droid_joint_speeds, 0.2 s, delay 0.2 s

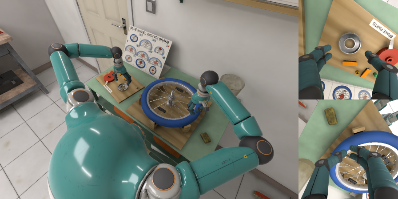R joints 101 56 -60 101 -84 101 108, 487 -130 164, -1 0 -100, -77 64 1, 6, tips 0 -12 145, 12 11 147, -12 11 147. L joints 93 102 -81 113 -80 74 142, 419 413 82, 1 -1 -100, -35 94 -1, 83, tips 0 51 146, 12 -49 147, -12 -49 147. Torso joints 430. Base. Camera -11 -248 820, 46 42 -78, 68 -74 0

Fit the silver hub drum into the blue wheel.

[0.00, 0.00, 0.00, 0.00, 0.00, 0.00, 0.00, 0.95, 0.000, 0.000, 0.000, 0.000, 0.000, 0.000, 0.000, 0.000, 0.000, -0.14, 0.00, -0.06, 0.05, -0.09, -0.18, 0.03, 0.34, 0.000, 0.000, 0.000, 0.000, 0.000, 0.000, 0.000, 0.000, 0.000, 0.000, 0.000, 0.000, 0.00]
